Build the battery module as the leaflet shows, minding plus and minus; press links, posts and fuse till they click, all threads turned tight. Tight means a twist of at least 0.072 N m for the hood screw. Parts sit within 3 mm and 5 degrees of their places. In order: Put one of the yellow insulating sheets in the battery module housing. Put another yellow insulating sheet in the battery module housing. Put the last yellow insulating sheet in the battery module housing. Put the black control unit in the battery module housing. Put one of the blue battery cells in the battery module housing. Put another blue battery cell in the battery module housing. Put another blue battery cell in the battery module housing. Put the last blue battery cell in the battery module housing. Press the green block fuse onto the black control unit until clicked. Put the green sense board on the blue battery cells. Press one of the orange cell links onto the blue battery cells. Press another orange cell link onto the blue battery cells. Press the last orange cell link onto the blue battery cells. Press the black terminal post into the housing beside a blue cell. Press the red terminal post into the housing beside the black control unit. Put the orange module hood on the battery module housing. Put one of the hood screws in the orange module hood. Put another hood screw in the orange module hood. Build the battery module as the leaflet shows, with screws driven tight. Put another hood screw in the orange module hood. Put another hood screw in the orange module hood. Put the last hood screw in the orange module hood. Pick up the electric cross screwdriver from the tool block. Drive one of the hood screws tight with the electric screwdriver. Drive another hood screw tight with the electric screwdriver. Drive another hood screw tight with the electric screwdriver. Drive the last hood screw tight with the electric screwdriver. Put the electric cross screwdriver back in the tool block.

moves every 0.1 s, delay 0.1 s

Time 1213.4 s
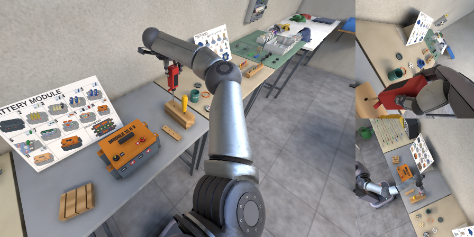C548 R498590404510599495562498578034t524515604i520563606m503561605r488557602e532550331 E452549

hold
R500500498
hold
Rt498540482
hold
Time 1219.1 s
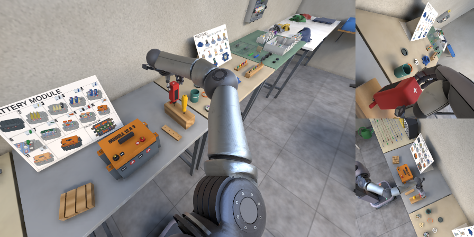C548 R499605405510599495563498578058t513504604i518575605m504574605r489575602e532556333 E452549

R506474482m500503500
R509482475t500496500i500504500m500505500r500504500
R509486473m500503500
R510489472t500494500i500506500m500506500r500506500
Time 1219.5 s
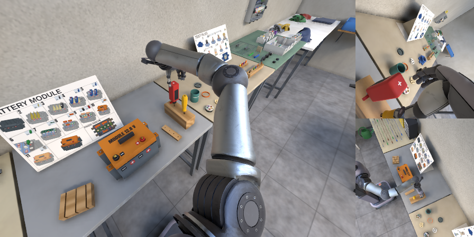C548 R501597399510599495563498578067t513500604i518579605m503579605r489579602e537553332 E452549

R509490473500500499500t500497500i500503500m500503500r501503500
R509490473t500494500i500506500m500507500r501506500e524507495
R509490473t500497500i500503500m500503500r500503500
R509491475t500495499i500505499m500506500r500506500
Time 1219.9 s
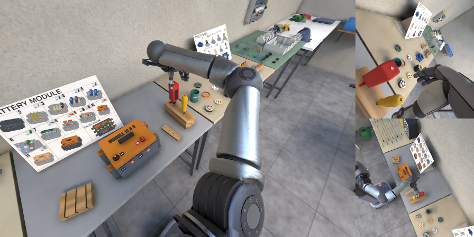C548 R504594391511599495562497578080t513493604i518586605m503585606r490585602e546554330 E452549

R508492478500500500500t500497499
R505494485
hold
hold
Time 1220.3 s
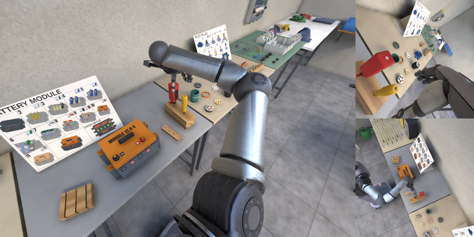C548 R506592384511599495562497578081t513490603i518589604m503589606r490590602e551556329 E452549

hold
hold
hold
hold
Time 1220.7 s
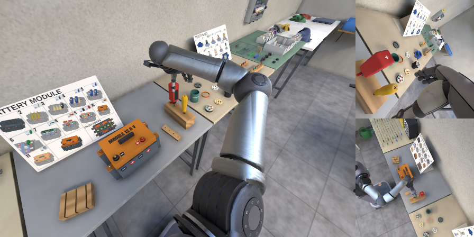C548 R506591384511599495563497578081t513490603i518589604m503590606r490590602e552556328 E452549

hold
hold
hold
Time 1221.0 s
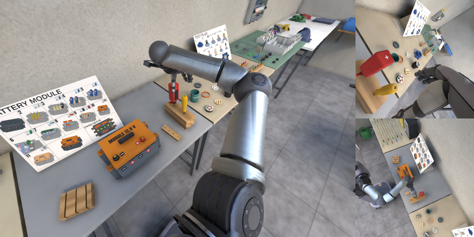C548 R506591384511599495562497578081t513490603i518589604m503590606r490590602e552556328 E452549

hold
hold
hold
hold
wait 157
done
